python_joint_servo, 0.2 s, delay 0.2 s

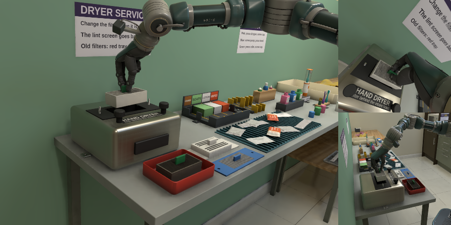R joints 112 51 -119 76 -108 65 -114, 674 -378 186, -2 -1 -100, 82 -58 -1, 1, tips 16 37 124, 24 53 126, 7 53 124, -10 43 56, -22 41 51. Torso joints 706. Base. Camera 404 398 372, 17 -94 -30, -98 -20 8
arm.servo_j([1.955, 0.890, -2.078, 1.332, -1.884, 1.129, -1.992])
arm.gripper.move(0.001)
arm.move_thumb(0.016, 0.037, 0.124)
arm.move_index(0.024, 0.053, 0.126)
arm.move_middle(0.007, 0.053, 0.124)
arm.move_ring(-0.010, 0.043, 0.056)
arm.move_little(-0.022, 0.041, 0.051)
torso.move(0.706)
base.move(0.000, 0.000, 0.000)

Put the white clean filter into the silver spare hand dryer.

arm.servo_j([1.948, 0.897, -2.078, 1.336, -1.890, 1.113, -1.985])
arm.gripper.move(0.000)
arm.move_thumb(0.018, 0.054, 0.118)
arm.move_index(0.021, 0.042, 0.122)
arm.move_middle(0.006, 0.046, 0.121)
arm.move_ring(-0.010, 0.044, 0.056)
arm.move_little(-0.021, 0.041, 0.052)
base.move(0.000, 0.000, -0.001)
